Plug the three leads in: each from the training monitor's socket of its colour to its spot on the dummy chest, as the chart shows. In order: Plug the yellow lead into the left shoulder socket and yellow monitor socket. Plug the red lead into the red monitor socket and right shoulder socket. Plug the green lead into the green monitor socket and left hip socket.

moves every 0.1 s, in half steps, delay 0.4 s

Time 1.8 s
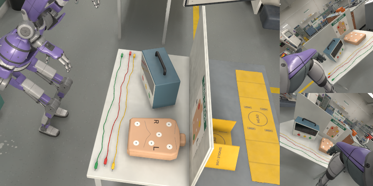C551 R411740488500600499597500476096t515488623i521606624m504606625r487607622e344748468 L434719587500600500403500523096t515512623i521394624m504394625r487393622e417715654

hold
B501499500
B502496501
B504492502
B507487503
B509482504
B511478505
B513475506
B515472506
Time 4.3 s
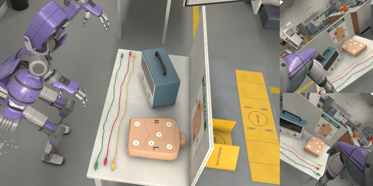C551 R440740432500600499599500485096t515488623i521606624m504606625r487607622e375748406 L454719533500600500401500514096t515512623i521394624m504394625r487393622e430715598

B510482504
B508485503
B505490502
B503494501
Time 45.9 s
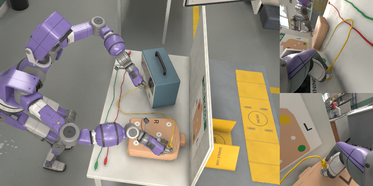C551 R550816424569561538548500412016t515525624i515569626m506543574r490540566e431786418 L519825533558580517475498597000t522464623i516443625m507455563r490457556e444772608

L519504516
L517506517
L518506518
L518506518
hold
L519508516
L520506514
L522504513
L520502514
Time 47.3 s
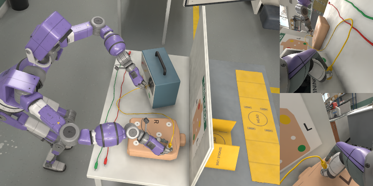C551 R550816424569561538548500412016t515525624i515569626m506543574r490540566e431786418 L519825533558580516475498597000t523463623i516442626m507455563r490457556e444771608

hold
L520506517
L521506522
L519506523
L521506524
L520508520
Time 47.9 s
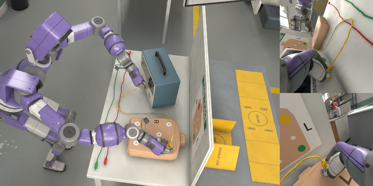C551 R550816424569561538548500412016t515525624i515569626m506543574r490540566e431786418 L519825533558580516475498597000t523463623i516442626m507455563r490457556e444772608

L521510516t498467482i509540476
L522508513
L522506513
L520502514
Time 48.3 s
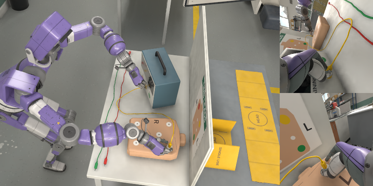C551 R550816424569561538548500412016t515525624i515569626m506543574r490540566e431786418 L519825534559579516475499597000t524461622i515440626m507455563r490457556e444772608

L520502517
hold
L520506517
hold
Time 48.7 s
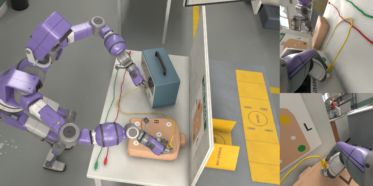C551 R550816424569561538548500412016t515525624i515569626m506543574r490540566e431786418 L519825533558580516475498597000t525462623i516441626m507455563r490457556e444772608

hold
L507506505
L496504495
L496504495e502496499
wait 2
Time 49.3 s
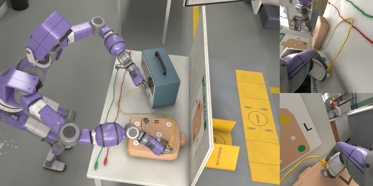C551 R550816424569561538548500412016t515525624i515569626m506543574r490540566e431786418 L519825533558579516475498597000t525462622i516441626m507455563r490457556e444772608

hold
Lt498473488i506531485
Lt499491497i502511497
Lt500501500i500499500
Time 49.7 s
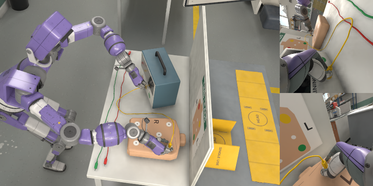C551 R551817425569562538548500412016t515525624i515569626m506543574r490540566e431786418 L519826533559579518474498597000t523463623i516441626m507455563r490457556e444771608

Li500498500
Lt500501499i500498499
Lt500501499i499498499
Lt499504500i499495500m500500502r500501501
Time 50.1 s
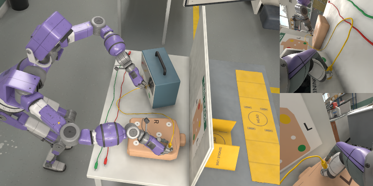C551 R551817425569562538548500412016t515525624i515569626m506543574r490540566e431786417 L519825533559579518474498596002t523465624i516441626m507455563r490457556e444771608

Lt495505501i499496500m500500504r500501505
L499500498t494504501m500501504r500503506
L487500498497506500500t494502501m499501507r500502506
L476500497495512497500m499500504r500501505
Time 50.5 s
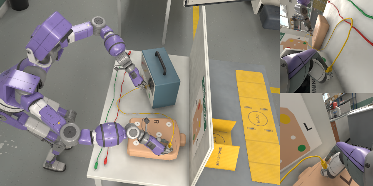C551 R551817425569562538548500412016t515525624i515569626m506543574r490540566e431786417 L519826533559579518474498596007t522468623i515436625m507455564r490458557e444771608

L471502496493514498500m500499504r500500504
L472504495493514498500i500501500m500500502
L480504496m500500502
R500500500 Lt499500500m500500502
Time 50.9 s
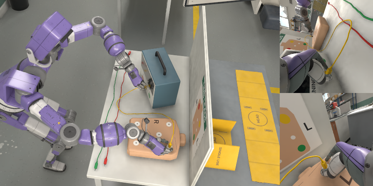C551 R551817425569562538548500412016t515525624i515569626m506543574r490540566e431786417 L516826532561579513479500598011t516471624i515435625m506456570r490460564e443772609

Lm500500502
hold
Lt500497500i500503500
Lt500495500i501505500m500500501
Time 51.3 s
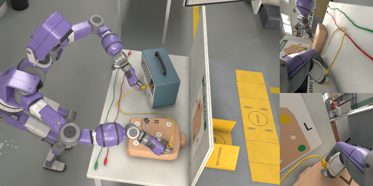C551 R551817425569562538548500412016t515525624i515569626m506543574r490540566e431786417 L512826531561578508484503599011t516471624i515435625m506456572r490460566e441772612

Lt500495500
Lt500495500i501505500
Lt500495500i500505500
Lt500495500i500505500
Lt500501500i500505500
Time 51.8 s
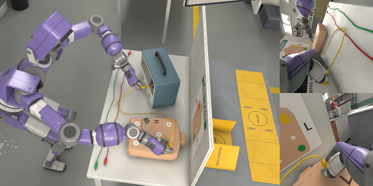C551 R551817425569562538548500412016t515525624i515569626m506543574r490540566e431786417 L512827531561579508483503599004t515467624i516440625m506456574r490460566e441772612

Lt500497499i501503499
Lt500491497i501507497m500500498r500500499
Lt501485495i502510496m500500497r500500497
L503500500t501485495i502513495
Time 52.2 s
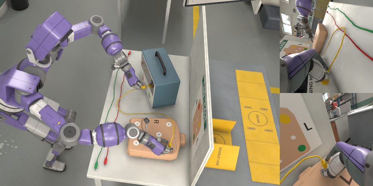C551 R551817425569562538548500412016t515525624i515569626m506543574r490540566e431786417 L512826531561579508483503599000t515465625i516443626m506456574r490460566e441772612

L507500502m500500497r500500497
L514500504t500490497i502510497m500500497r500500497
L516500507t500488496i502511496m500500497
L521500509t499486495i502513495m500500497r500500497
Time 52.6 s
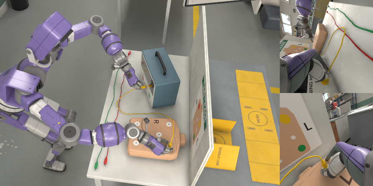C551 R551817425569562538548500412016t515525624i515569626m506543574r490540566e431786417 L512827531561579508483503599000t516462624i516445625m507456572r490460563e441772612

L522500510t498484494i502515493m500500497r500499497
L525500510t498483494i503517493m500500497
L527502514m500500497r500499498
L527502514i502517493m500500497r500499498
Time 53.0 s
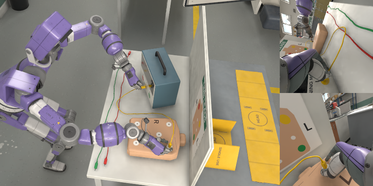C551 R550816424569561538548500412016t515525624i515569626m506543574r490540566e431786417 L513826531561579507484503599000t520462624i517445625m507456568r490460560e441772611

hold
hold
Lm500499499r500499499
hold
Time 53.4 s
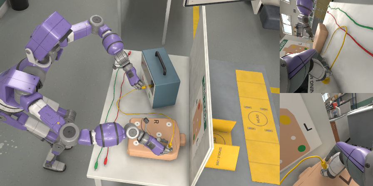C551 R550816425569561538548500412016t515525624i515569626m506543574r490540566e431786417 L514826532560579507484503599000t523460624i520444626m507456564r490458557e441772611

hold
hold
L526502515
L526502518
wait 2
L524504516
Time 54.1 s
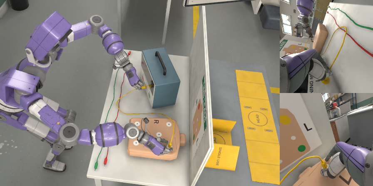C551 R550816425569561538548500412016t515525624i515569626m506543574r490540566e431786417 L514826531560579507485503599000t522460624i519444626m507455563r490457556e441771611

L522506513
hold
hold
L507504505
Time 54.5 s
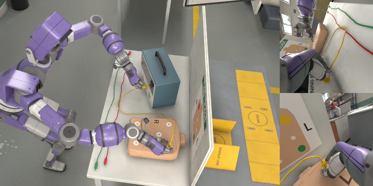C551 R550816424569561538548500412016t515525624i515569626m506543574r490540566e431786417 L515826532561579507485503599000t521460624i519444626m507455563r490457556e441771611

L493504495
L492504494
hold
Lt499483493i502518492
hold
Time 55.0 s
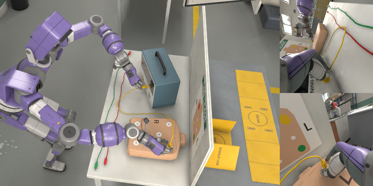C551 R551817425569562538548500412016t515525624i515569626m506543574r490540566e431786418 L514826532561579508484503599000t520461624i518445625m507455563r490457556e441772612

Lt499483493
L499500498t498490496i500511495m500501502r500501502
Lt497503499i498498499m500501506r500502506
Lt497513500i497488500m500503509r500501507
Lt498514500i498485500m500501508r500500507
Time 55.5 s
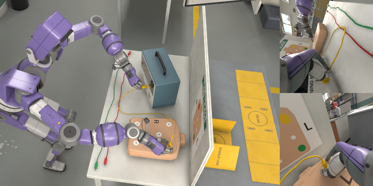C551 R551817425569562538548500412016t515525624i515569626m506543574r490540566e431786418 L514826532562578508483503599000t518461624i519445625m507455563r490457556e441772612

Lt498514501i497487501m500500506r500501505
L501500502t499505500i498494500
Re502492499 Lt500501500i499499500
R495494497 L496496501t500498500
R486488493 L492490499i500501500
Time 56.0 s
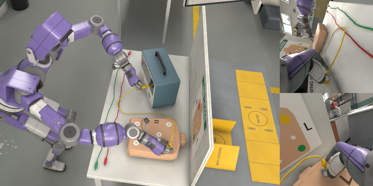C551 R551817425569562538548500412016t515525624i515569626m506543574r490540566e431786417 L513826531561579508484503599015t515475624i516432625m507457573r490459564e441772612

R474478488498500501500 L486480499
R466468485495498504500 L479474500
R454458484490494506500 L472470508500496500500
R449454486483490511500 L470470518500492500500
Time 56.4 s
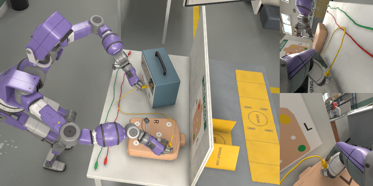C551 R550816424569562538548500412016t515525624i515569626m506543574r490540566e430784416 L513826532561579508483503599017t515476624i515430625m507457574r490460566e441772612

R446454489479488515500 L469478532500486500500
R449454493474484519500 L472486545500480500500
R448460494470482520500 L473490557500476500500
R448468497470482520500 L474492562501474502500e459492535
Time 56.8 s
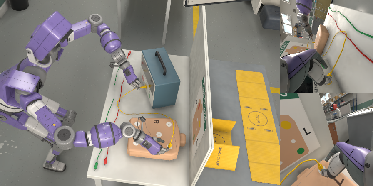C551 R540808421565567535551496414016t515525624i515569626m506543574r490540566e423780407 L508820533561578510481503598016t515475624i515431625m507457574r490460566e437770615

R449482496471484522500 L474496565501474502500
R451492495471484522500 L474494565501474502500
R452498496471484522500 L474494565500474500500
R452502496470484520500 L474494565500472500500
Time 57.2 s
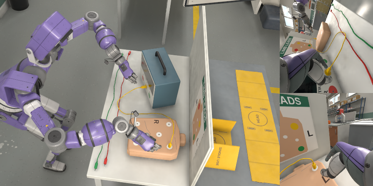C551 R531801419554579529560488421016t515525624i515569626m506543574r490540566e417773402 L503817543559578518468503595016t515475624i515431625m507457574r490460566e430770622

R452504499470482520500 L474496565501472502500
R452506496470484520500 L475496563501474502500
R452508496471484522500 L476496565501474502500
R452506496471484522500 L479498568501474502500
